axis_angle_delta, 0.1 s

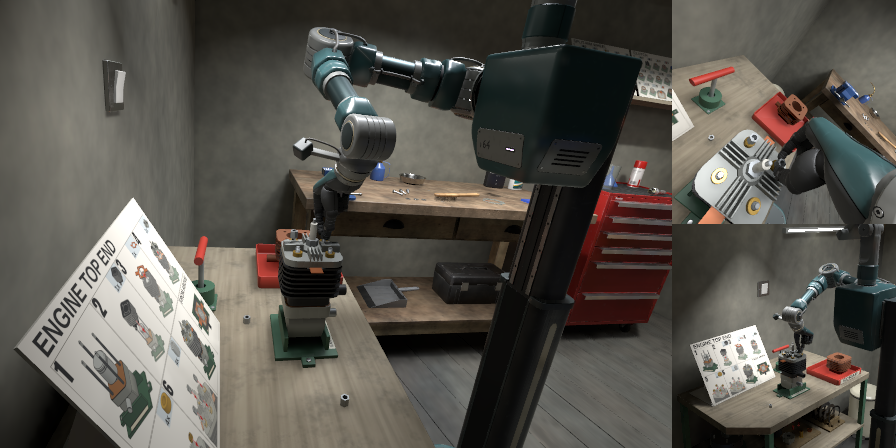R 405 -46 1021, -1 0 -100, 16 -99 0, 2, tips 14 34 124, 16 57 124, 7 45 63, -11 43 56, -22 41 51. Base. Camera 574 645 1265, -26 -92 -30, -97 23 12

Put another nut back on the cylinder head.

position: 0.1 0.0 0.0; rotation: 0.36 -0.12 0.92 0.2; gripper: 0.0; thumb: 0.1 0.3 -0.1; index: 0.0 -0.3 -0.1; middle: 0.0 0.0 0.0; ring: 0.0 0.0 0.0; little: 0.0 0.0 0.0
base: 0.0 0.0 0.0
